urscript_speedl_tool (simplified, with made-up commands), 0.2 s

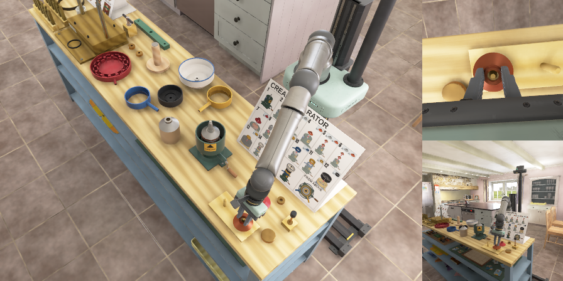R 120 1181 538, -21 96 -17, -62 0 78, 27. Base. Camera 2049, 0 80 60, 100 0 0

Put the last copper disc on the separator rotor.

speedl(in_tool([0.023, 0.030, -0.125, 0.00, 0.00, 0.00]), a=5)
rq_move(252)
set_base([0.000, 0.000, 0.00])
